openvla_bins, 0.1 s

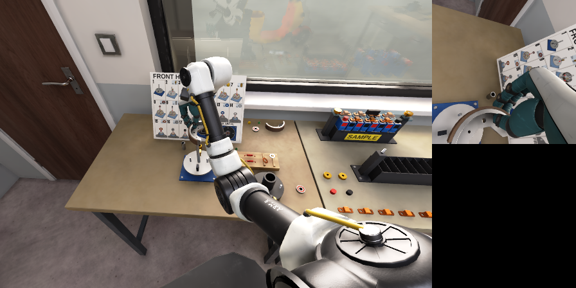R -85 -71 672, 4 77 64, -79 -36 49, 4, tips 15 36 125, 25 54 126, 6 56 125, -10 43 56, -22 42 51. Base. Head -27 46. Camera 653, 0 -68 -73

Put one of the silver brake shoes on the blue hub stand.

121 141 137 129 127 129 0 128 128 128 128 128 128 128 128 128 128 128 128 128 128 128 128 128 128 128 128
